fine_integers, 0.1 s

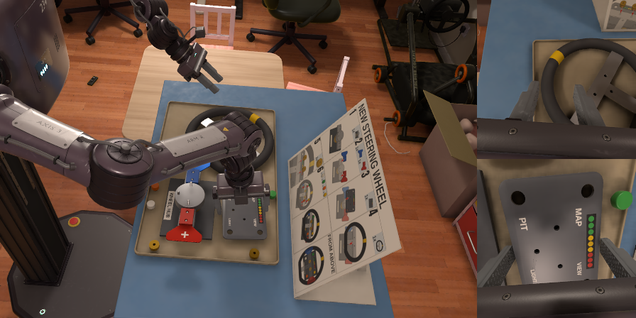R 577 -103 30, 14 1 -99, 99 7 14, 110. L 478 264 132, 75 -11 -66, -15 -99 0, 44. Base. Camera 520 -713 919, 3 66 -75, 100 4 8
57728,-10326,2980,20686,22287,1497,11000,47819,26424,13234,27965,-2030,12709,4388,0,0,0

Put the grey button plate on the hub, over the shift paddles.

58079,-10313,2844,20745,22348,1473,11000,47827,26439,13218,27963,-2028,12708,4387,-7,4,2
